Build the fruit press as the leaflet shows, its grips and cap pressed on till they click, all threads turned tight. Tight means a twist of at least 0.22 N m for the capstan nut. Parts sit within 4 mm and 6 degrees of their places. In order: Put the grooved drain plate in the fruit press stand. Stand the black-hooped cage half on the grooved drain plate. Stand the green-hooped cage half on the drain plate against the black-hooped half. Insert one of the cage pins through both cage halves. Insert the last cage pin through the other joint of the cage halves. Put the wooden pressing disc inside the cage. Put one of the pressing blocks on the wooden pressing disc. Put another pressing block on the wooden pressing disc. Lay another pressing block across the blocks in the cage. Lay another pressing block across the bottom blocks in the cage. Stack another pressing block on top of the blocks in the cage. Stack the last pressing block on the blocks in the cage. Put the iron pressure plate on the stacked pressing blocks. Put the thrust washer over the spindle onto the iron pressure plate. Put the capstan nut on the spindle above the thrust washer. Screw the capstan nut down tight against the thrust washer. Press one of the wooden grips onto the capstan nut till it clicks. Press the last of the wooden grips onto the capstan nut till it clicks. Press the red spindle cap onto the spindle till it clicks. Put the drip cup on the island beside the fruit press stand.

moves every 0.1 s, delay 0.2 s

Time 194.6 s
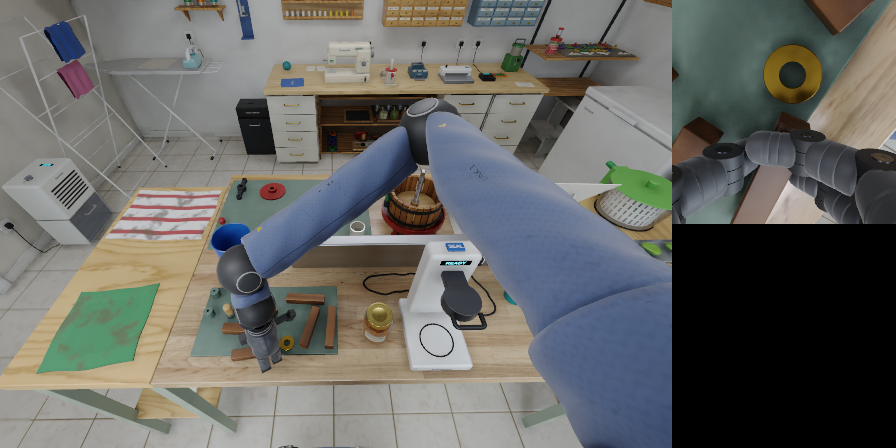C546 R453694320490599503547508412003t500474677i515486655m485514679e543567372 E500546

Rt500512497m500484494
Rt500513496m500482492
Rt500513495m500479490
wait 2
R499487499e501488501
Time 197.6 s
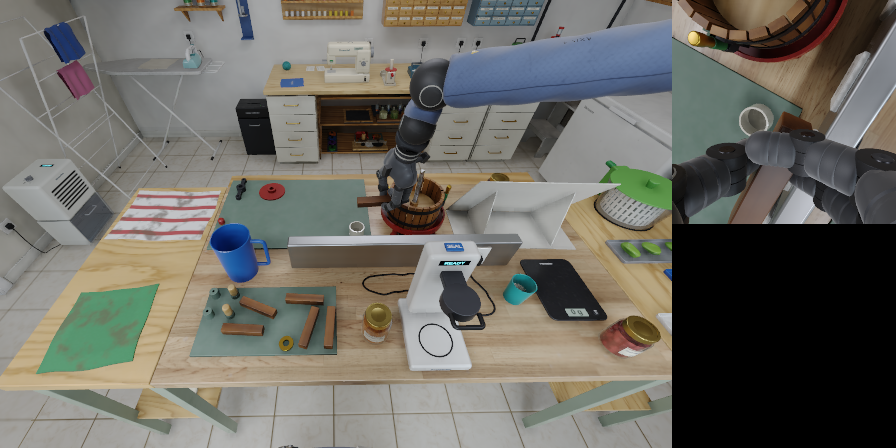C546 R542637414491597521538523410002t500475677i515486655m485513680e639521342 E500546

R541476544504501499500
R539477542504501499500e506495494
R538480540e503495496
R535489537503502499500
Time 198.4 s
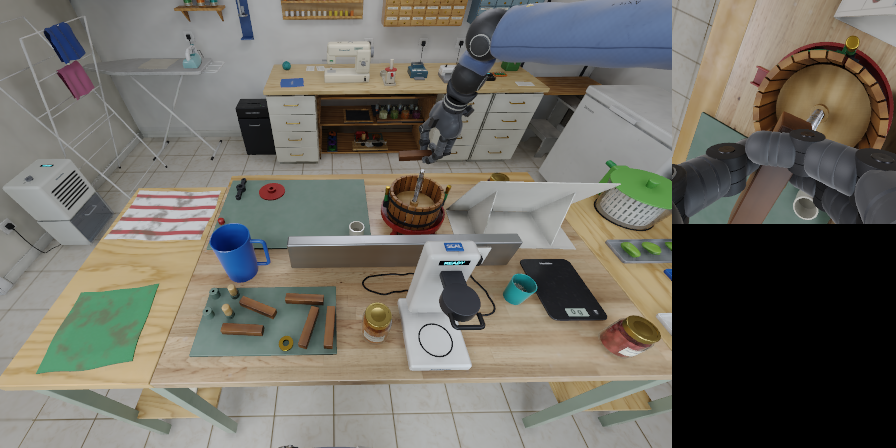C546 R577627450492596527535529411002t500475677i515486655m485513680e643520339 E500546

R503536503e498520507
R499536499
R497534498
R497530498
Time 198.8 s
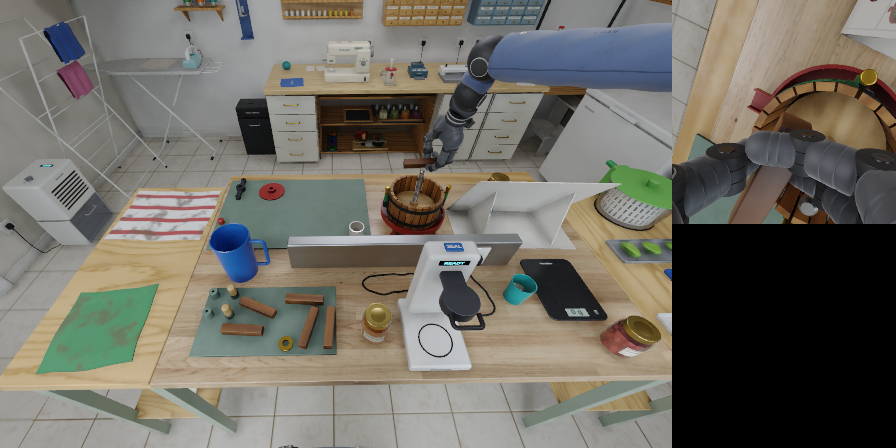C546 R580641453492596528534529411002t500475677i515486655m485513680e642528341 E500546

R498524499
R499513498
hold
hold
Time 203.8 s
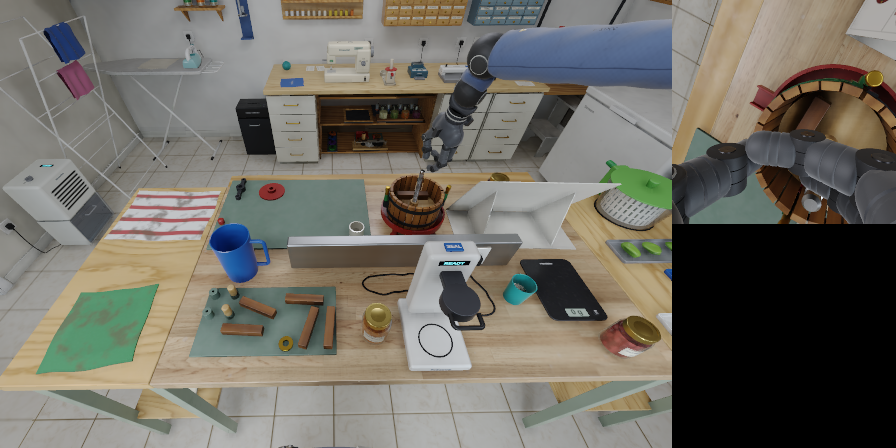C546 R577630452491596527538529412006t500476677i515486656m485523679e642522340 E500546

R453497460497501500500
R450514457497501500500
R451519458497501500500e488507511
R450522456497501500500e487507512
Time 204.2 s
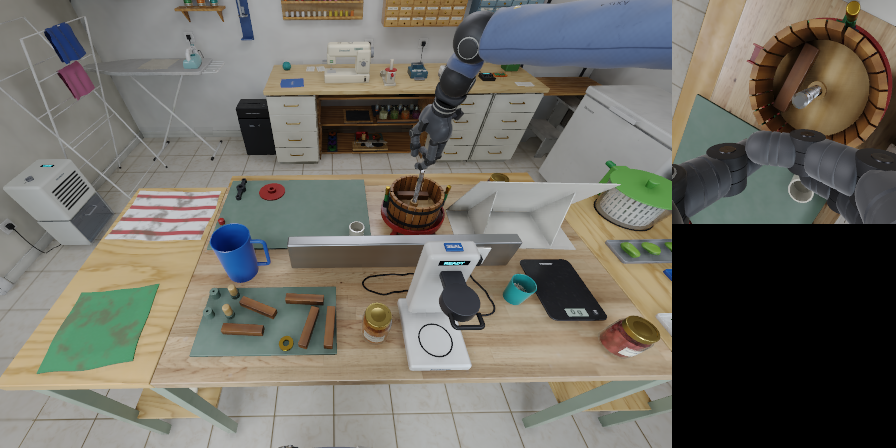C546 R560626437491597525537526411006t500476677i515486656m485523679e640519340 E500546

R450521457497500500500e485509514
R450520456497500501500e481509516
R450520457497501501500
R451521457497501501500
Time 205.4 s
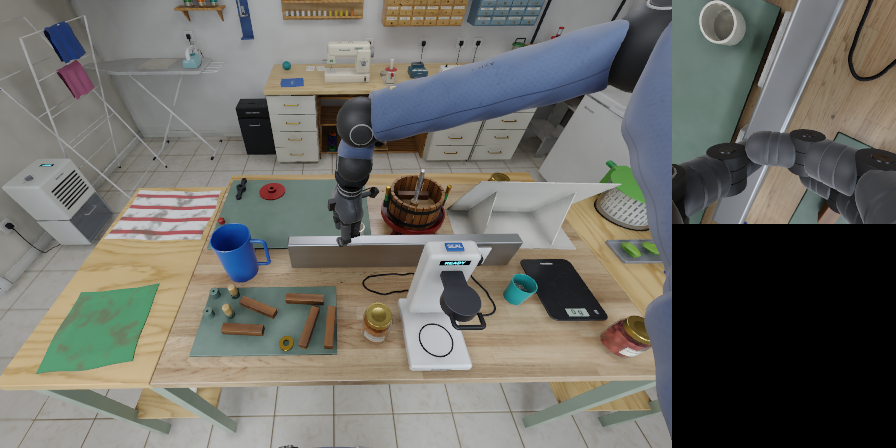C546 R499654384492599515533517407006t500476677i515486656m485523679e605530363 E500546

R452520457
R452519458498501500500
R452520457497501501500
R451520457497501501500
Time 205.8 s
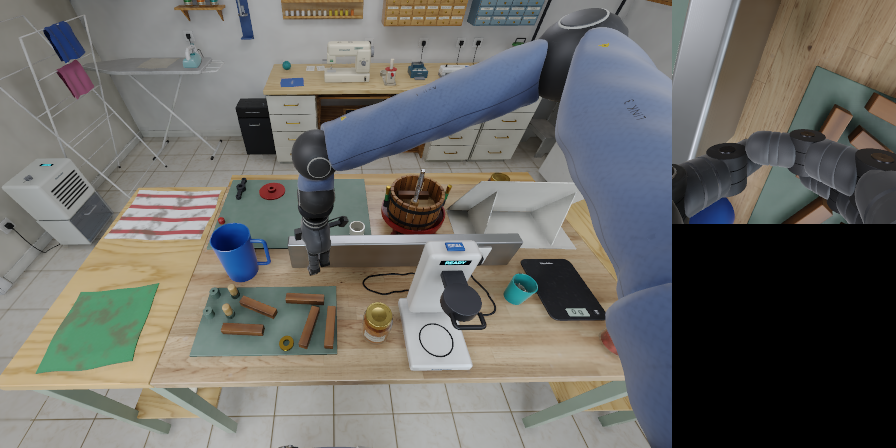C546 R479663366492599512531514406006t500476677i515486656m485523679e583536370 E500546

R452520458e445522507
R452521457498500500500e444521505
R453521458497500501500e447525502
R455519461498501501500
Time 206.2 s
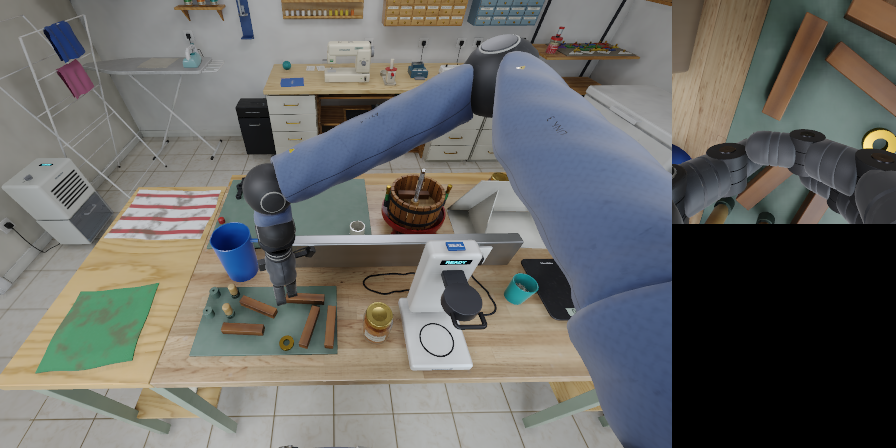C546 R459672348492599508531510405006t500476677i515486656m485523679e559546373 E500546

R461521464498501501500
R475520477
R488520489
R496512496
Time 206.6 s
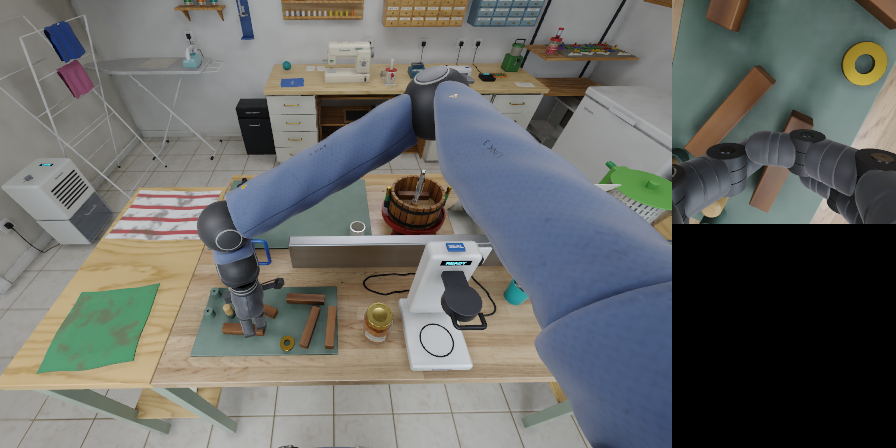C546 R444682334491599506529508405006t500476677i515486656m485523679e541556373 E500546

R500503499
R500499500500500500500
hold
Rt500490500m500496500
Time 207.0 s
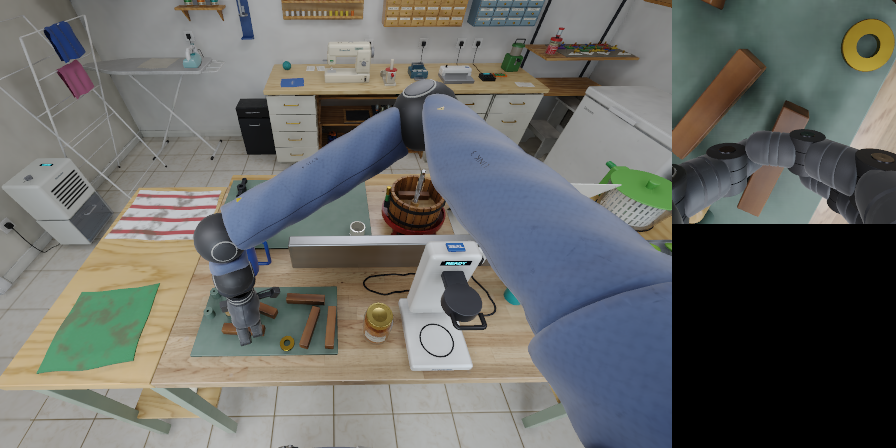C546 R443685334491599506529508405006t500476677i515486656m485523679e539559372 E500546

hold
hold
R500499499
hold
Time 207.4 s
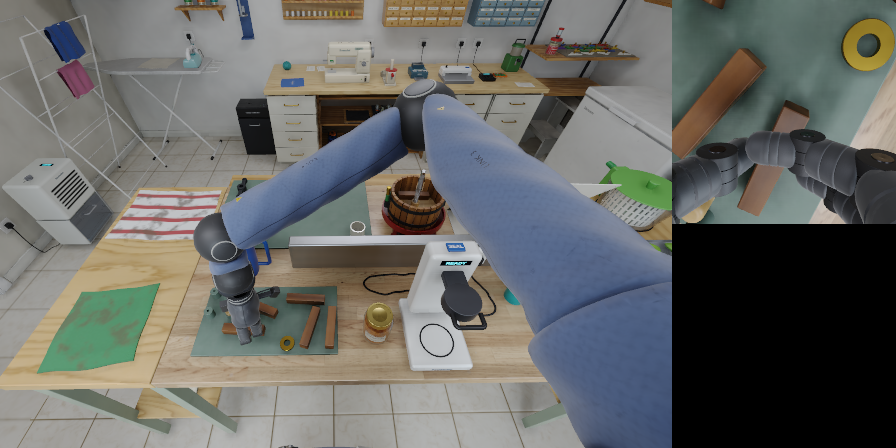C546 R443685334491599506529508405013t500467677i515486656m485519679e539559372 E500546

hold
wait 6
R499500498
hold
hold
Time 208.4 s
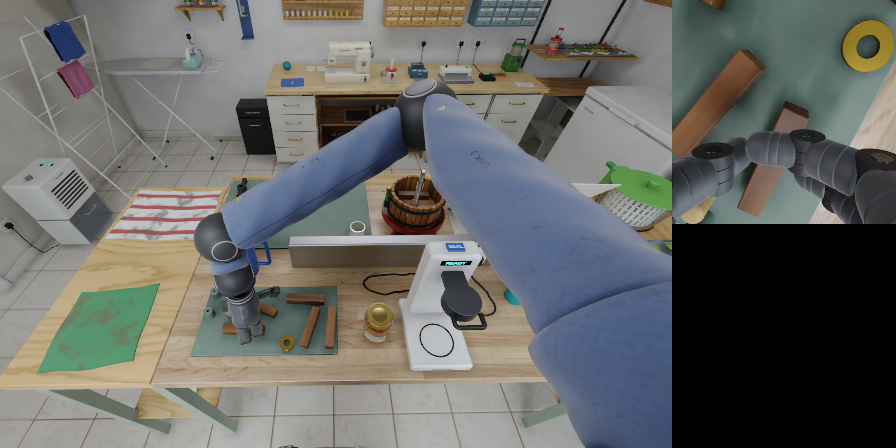C546 R443685334491599506529508405014t500466677i515486656m485519679e539559372 E500546

hold
R498510498
R497520497500501500500
R497522498e496516498
R498516499
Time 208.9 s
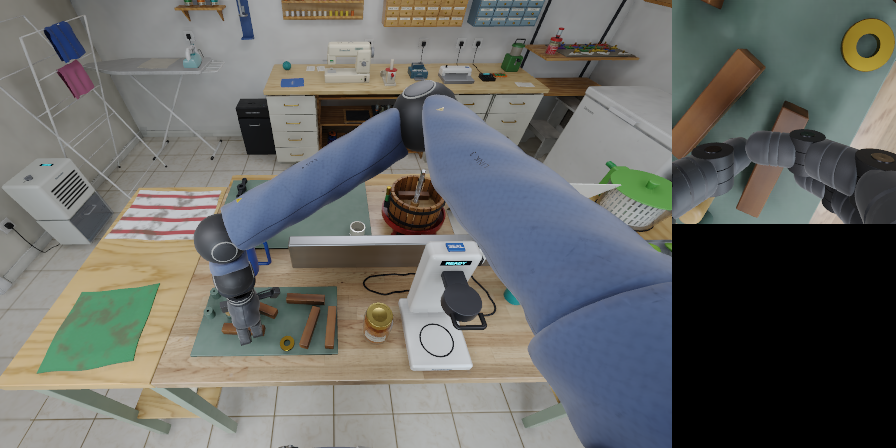C546 R443688333491599506529508405014t500466677i515486656m485519679e538563372 E500546

R499508499
R500503499
hold
Rm500500499
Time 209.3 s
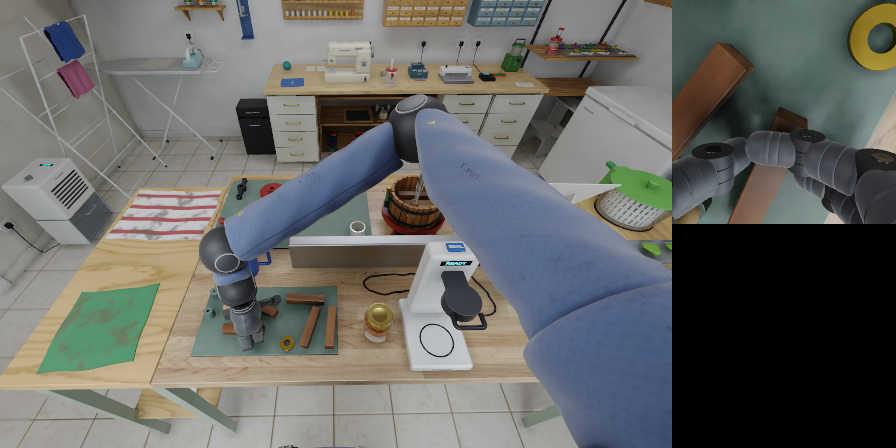C546 R442694333491599505529508404014t500466677i515486656m485519678e538566372 E500546

Rt500510500m500502499
Rm500488499
Rm500490500
Rm500493500
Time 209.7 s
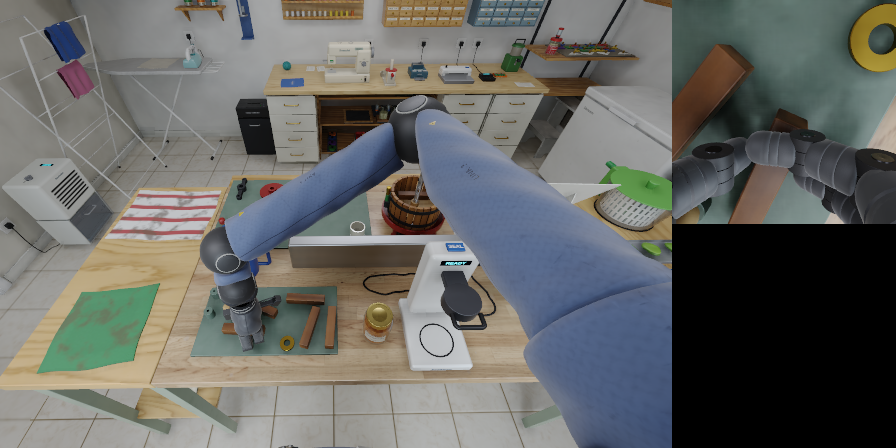C546 R442694333491599506528508404009t500471677i515486656m485519678e538566372 E500546

Rt500504499m500493499
Rt500507498m500490498
Rt500509497m500487497
Rt500512496m500485496
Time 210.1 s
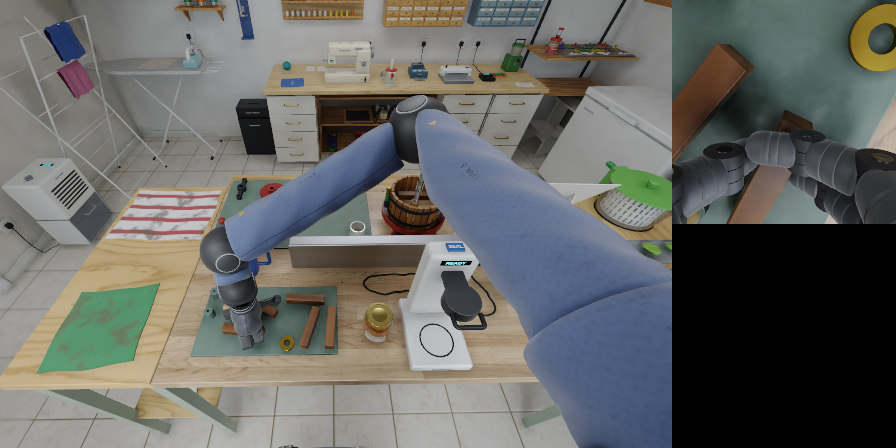C546 R442694333491599505529508404004t500473677i515486656m485513679e538566372 E500546

Rt500513495m500484494
Rt500515494m500482491
hold
hold
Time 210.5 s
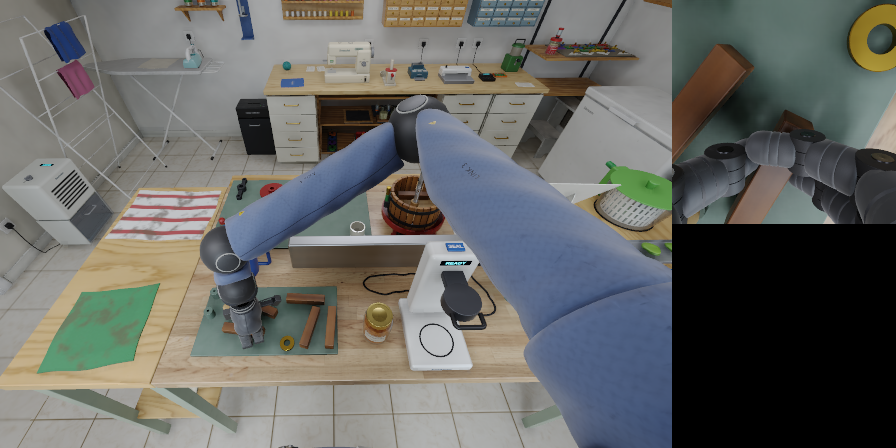C546 R442694333491599505529508404002t500475677i515486656m485513680e538566372 E500546

Rt500501500m500495497
R499498499t500501501m500493496
R499487498t500502501m500490495
R499474498t500505500m500488494
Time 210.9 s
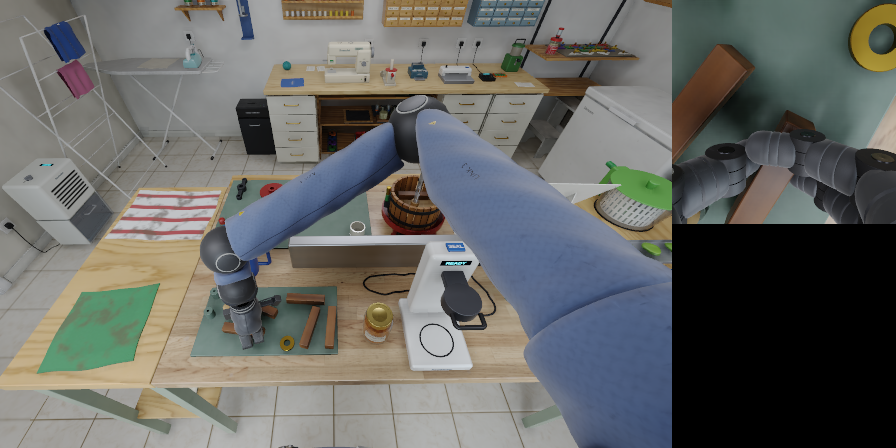C546 R442694333491599505528508404004t500474677i515486656m485514679e538566372 E500546

R500459499t500508498m500486494
R502449501500502500500t500511497m500485495e508463503
R512447510500509500500e518460502
R524454520501518499500
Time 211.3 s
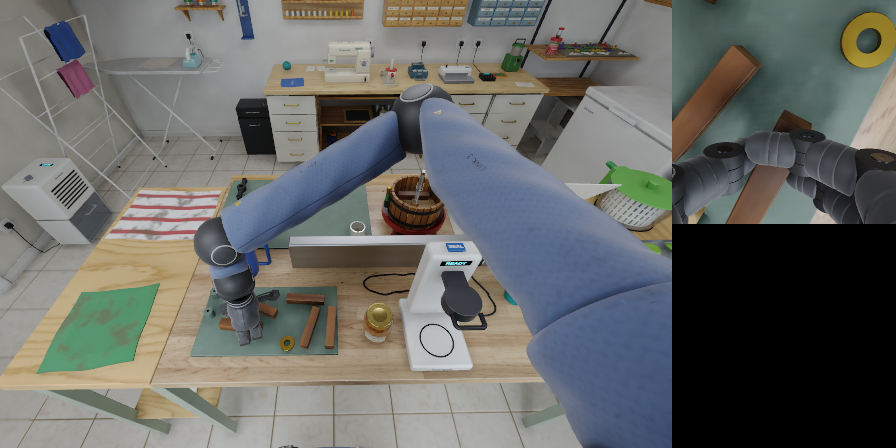C546 R442681333491599506528508404004t500473678i515486655m485512678e540554373 E500546

R537467531501527499500t500504498m500498500
R545480537502533499500t500506496m500497499
R548488540502535499500t500508495m500495498
R548491540502536498500t500509494m500491495
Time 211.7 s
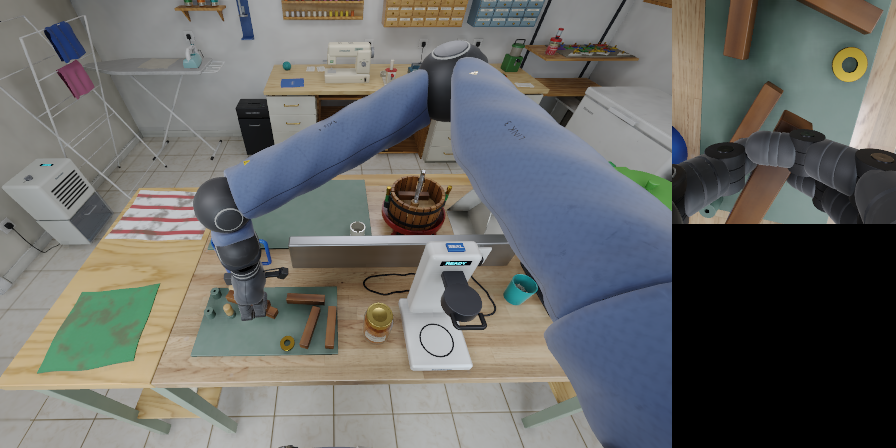C546 R455665344494599510498510400004t500474678i515486655m485513679e555543374 E500546

R546493539502535498500t500509496m500487494e534476496
R545494539502534497500t500509498i500501501m500484492e520450492
R545492540502534497500e520454491
R546492540501535497500e525470492
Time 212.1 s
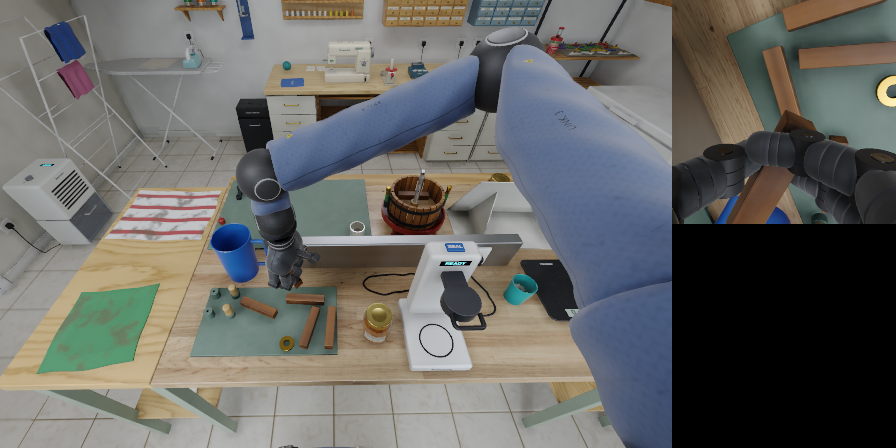C546 R475661361502599514449513415002t500476675i515486655m485514679e568532371 E500546

R548492541501535497500t500501501m500496499e525476492
R548492542501535497500t500502501m500493499e526485493
R548493542501535497500t500504501m500491499e525492494
R547493541500535497500t500507501m500488498e518485493
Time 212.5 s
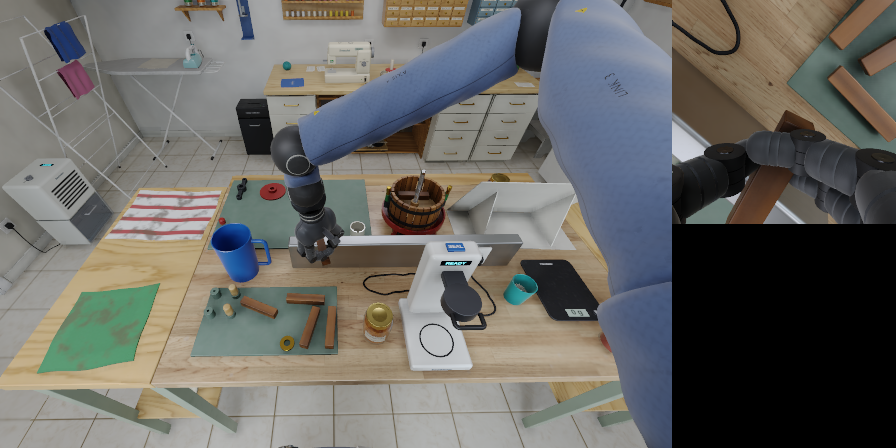C546 R496658379513599511414516451004t500474677i515487656m485514679e580521368 E500546

R548491542500536497500t500509499m500486496e518488493
R546491541500535497500t500511496m500484493e521500495
R548492542500535497500e522509497
R549493542499535497500e518509498
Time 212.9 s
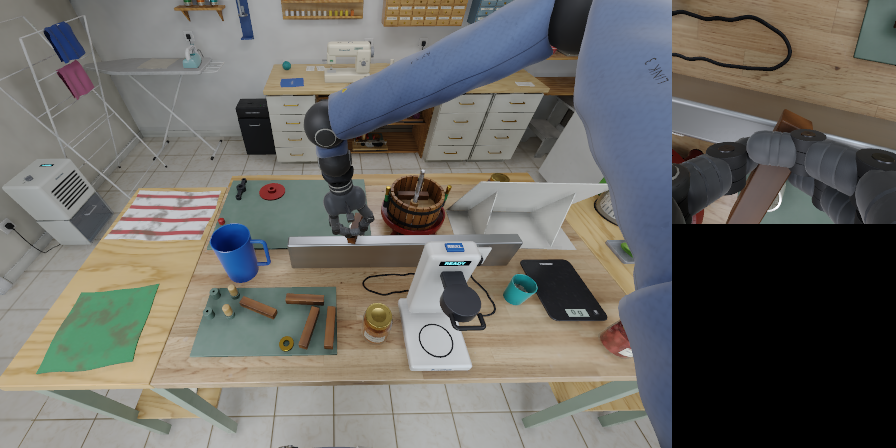C546 R516656396520598501402520500003t500474679i515487656m485513681e589517365 E500546

R549493541498535497500t500502498m500497497e508500498
R548492542499536498500t500503496m500496495e504500499
R548491542499535498500t500505495e505509501
R549492541499534498500t500507495i500499499m500492494e505517503
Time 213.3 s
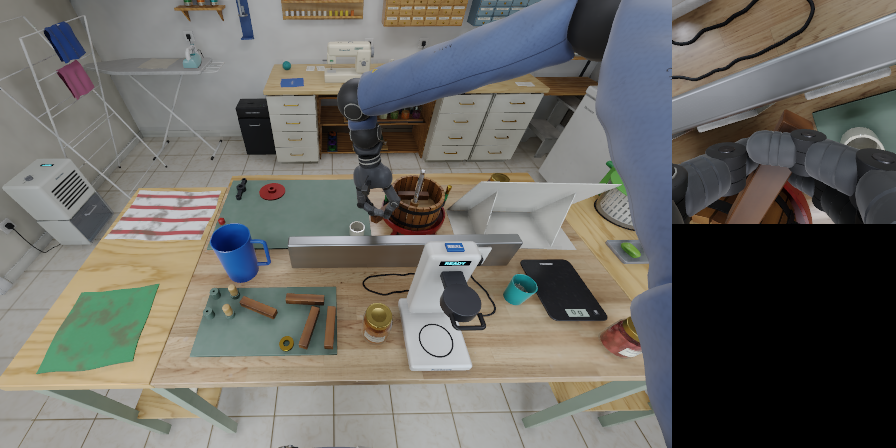C546 R540653416519597486420524554004t500474677i515487656m485514679e594518363 E500546

R547493539498533498500t500509497m500489495e496512504
R542496534499530499500t500510499m500486496e492510505
R527504523500520499500
R514512511500510499500
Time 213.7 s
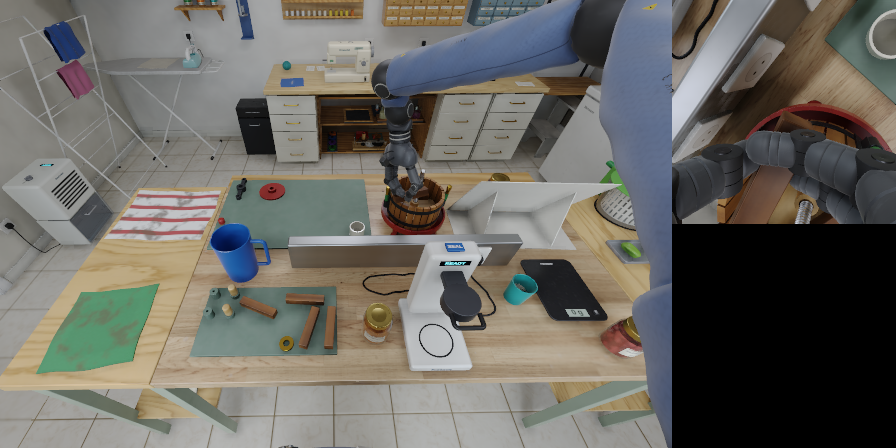C546 R559651433511596475454528585002t500475675i515486655m485514677e595522364 E500546

R504510502500503499500t500501501m500494500
R499503499t500502501m500491499
R498499498t500504500m500487497
Rt500507498m500485495
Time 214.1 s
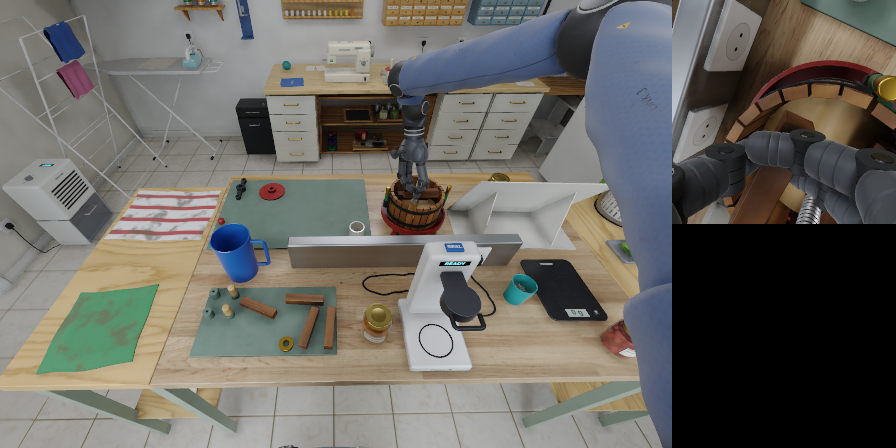C546 R563655436509596473463529588003t500474677i515486655m485514680e594526365 E500546

R499500498t500509497m500484493
R499510499t500512495m500484492
R500522499
R500529499500500501500
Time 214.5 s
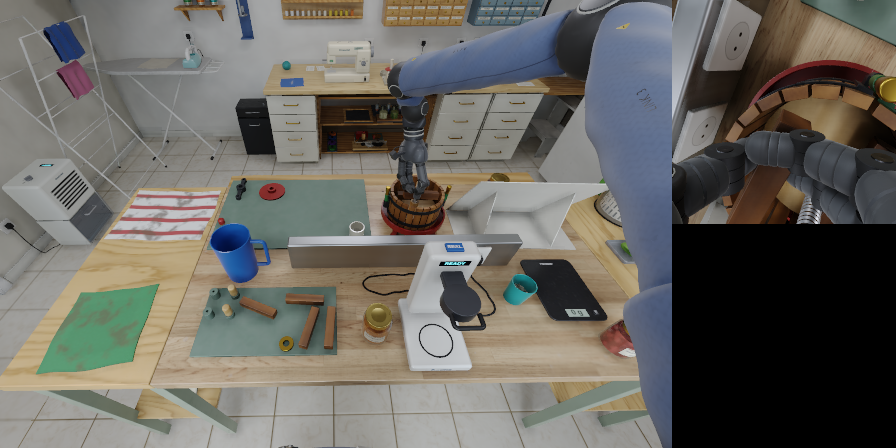C546 R563655436509596473462528588003t500474678i515486655m485512680e594527366 E500546

R500529498t500502499m500498498
R500523498t500504499m500496497
R499517497t500505498m500494495e495514503
R498508498t500507498m500490494
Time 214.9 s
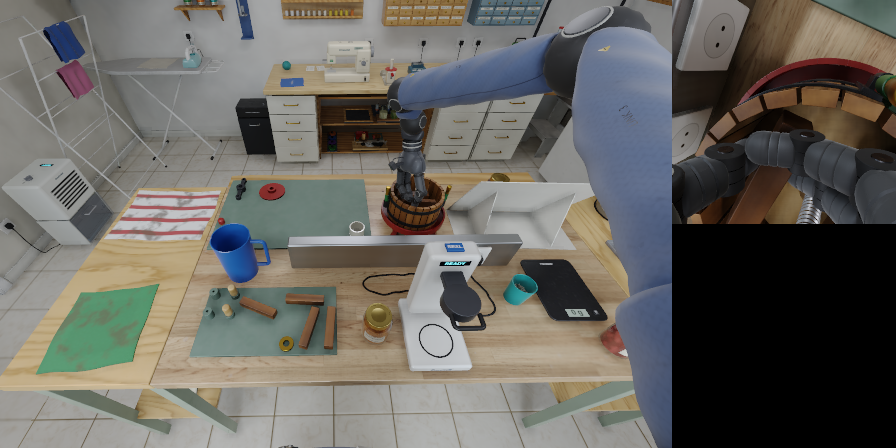C546 R564668436509596473462528588003t500474677i515486655m485514679e594536367 E500546

R498502498501500500500t500508498i500500501m500487494
Rt500509498i500501501m500484494
hold
R500498499t500501500m500509500
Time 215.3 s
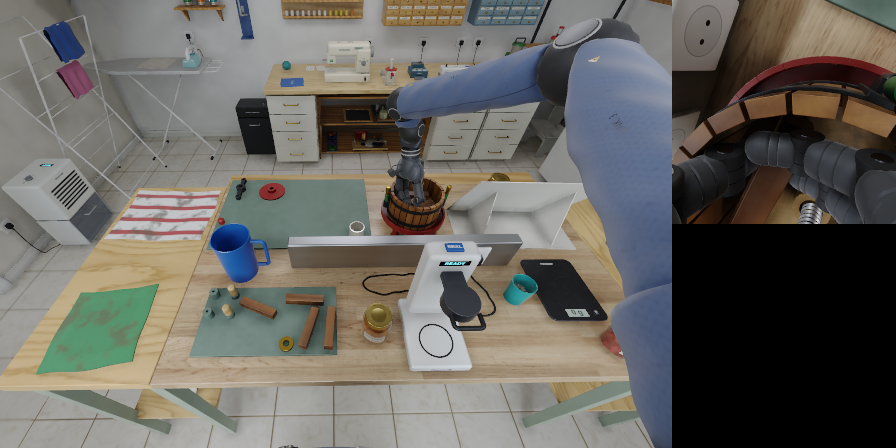C546 R564671436509596474462528588002t500475677i515486656m485514678e594537367 E500546

Rt500502499m500513499
Rt500503499m500511498
Rt500503499m500510498
Rt500501500m500501501
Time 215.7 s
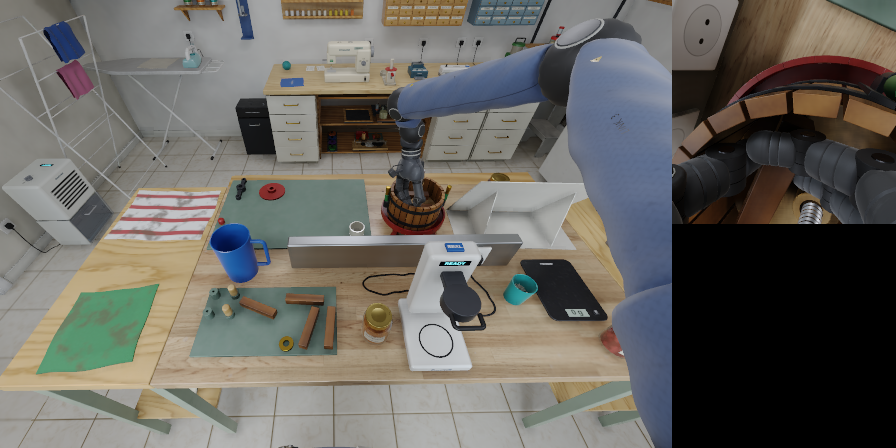C546 R564671436508596474462528588006t500476677i515487656m485522677e594537367 E500546

Rt500499500m500498502
hold
Rm500497500
Rm500498500
